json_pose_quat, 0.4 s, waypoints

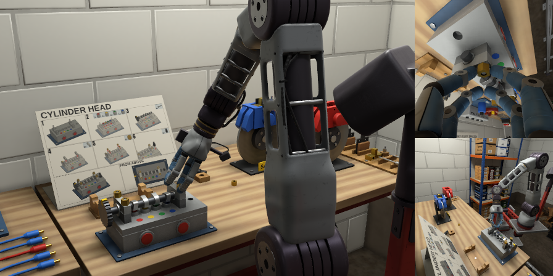R 513 -401 138, 48 -4 -87, 6 100 -1, 18, tips 18 -17 146, 18 17 146, -18 8 146, -18 -8 146. Base. Camera 550 650 591, -11 -95 -30, -99 12 -1
{"arm": {"position": [0.513, -0.401, 0.138], "rotation": [0.251, 0.027, 0.968, -0.014], "gripper": 0.018, "thumb": [0.018, -0.017, 0.146], "index": [0.018, 0.017, 0.146], "middle": [-0.018, 0.008, 0.146], "ring": [-0.018, -0.008, 0.146]}, "base": [0.000, 0.000, 0.000]}

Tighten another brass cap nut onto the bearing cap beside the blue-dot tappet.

{"arm": {"position": [0.513, -0.396, 0.138], "rotation": [0.249, -0.141, 0.958, 0.030], "gripper": 0.032, "thumb": [0.018, -0.025, 0.146], "index": [0.018, 0.023, 0.146], "middle": [-0.018, 0.022, 0.146], "ring": [-0.018, -0.021, 0.147]}}
